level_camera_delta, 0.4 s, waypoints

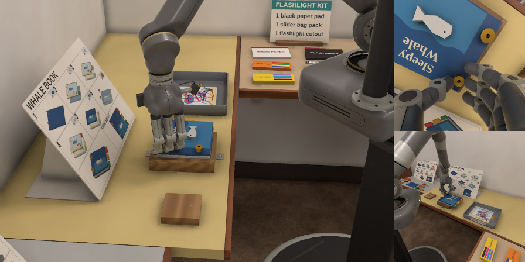R -93 724 1137, 0 100 0, 37 0 -93, 17, tips 0 -22 176, 30 17 177, 0 18 178, -30 17 177. Base. Camera 804, -1 52 85, 100 1 0

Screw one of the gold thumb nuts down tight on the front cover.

R500500500500606500484t500508498i500498500m500495499r500498500 B500500500
